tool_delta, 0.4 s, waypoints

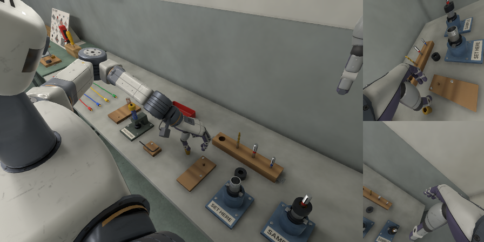R 272 189 309, 0 100 0, 71 0 71, 96, tips 15 -12 123, 21 106 124, 4 106 125, -13 107 122, -28 104 102. L 4 580 502, 3 100 -2, -100 3 -4, 38, tips 15 -20 124, 23 -73 125, 6 -73 125, -10 -40 66, -22 -39 60. Camera 674, -6 66 75, 100 8 0

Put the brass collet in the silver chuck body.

R500500500 L447531527497498535499t500500500i500500500m500500500r500500500l500501500
